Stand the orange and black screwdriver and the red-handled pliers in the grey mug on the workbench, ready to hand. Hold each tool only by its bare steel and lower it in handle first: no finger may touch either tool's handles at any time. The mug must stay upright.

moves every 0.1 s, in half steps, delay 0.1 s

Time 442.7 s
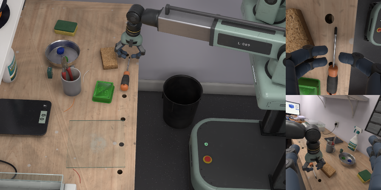C550 R518781645437507422423475560126t500425646i512574647m488574647e577777679 L503857601491600501599509489018t500517629i512483630m488482630e531794591

L499552497t500492496i500506497m500506497
L501538498t500502502i500499501m500500501
L500524500t500505503
L500512500
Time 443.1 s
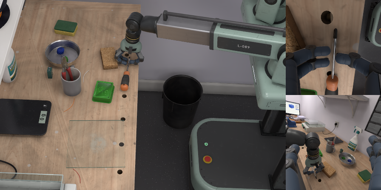C550 R518781645437507422423475560126t500425646i512574647m488574647e577777679 L503865600491600501599509489013t500515628i512485630m488485630e531800591

hold
hold
Lt500494500i500505500m500505500
hold
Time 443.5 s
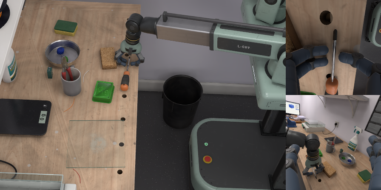C550 R518781645437507422423475560126t500425646i512574647m488574647e577777679 L503866601491600501599509489016t500517629i512484631m488484630e531801591

Li500505500
Lt500496500i500505500m500505500
Lt500497500i500505500m500505500
Lt500497500i500505500m500505500
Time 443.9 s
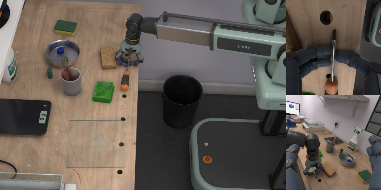C550 R518781645437507422423475560126t500425646i512574647m488574647e577777679 L503866601491600501599509489004t500511630i512490631m488490631e531801591

Lt500499498i500502499m500502499
Lt500492493i500507495m500507495
Lt500486489i500511492m500511492
Lt500484488i500512491m500512491
